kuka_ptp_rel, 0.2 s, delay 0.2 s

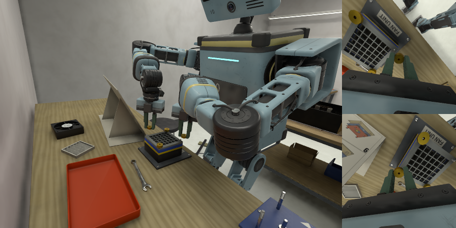R joints 107 31 -110 118 87 -72 -144, 363 -111 117, 0 0 -100, -77 64 0, 22. L joints 79 14 -86 125 -108 100 147, 257 8 116, 0 0 -100, -63 77 0, 22. Torso joints 504. Base. Camera 621 542 432, -45 -82 -34, -89 46 8

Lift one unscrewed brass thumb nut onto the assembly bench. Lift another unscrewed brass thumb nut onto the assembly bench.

R: PTP_REL {A1 -0.62, A2 3.97, A3 -0.44, A4 5.41, A5 -2.67, A6 -0.25, A7 24.92}
R: GRIP(16.6)
L: PTP_REL {A1 1.32, A2 2.39, A3 -3.61, A4 1.36, A5 -0.99, A6 -3.69, A7 -23.26}
L: GRIP(16.6)
